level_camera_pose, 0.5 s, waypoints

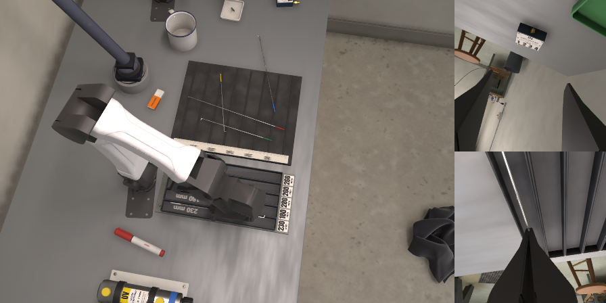R -10 980 210, 33 94 -6, 17 0 99, 0. L 35 908 890, 71 70 -5, -8 15 99, 75. Camera 1032, -1 94 35, 100 1 0
R497745303533594494517500599000 L509727473571570495492515599075

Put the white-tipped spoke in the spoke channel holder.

R499751301533594495516500599000
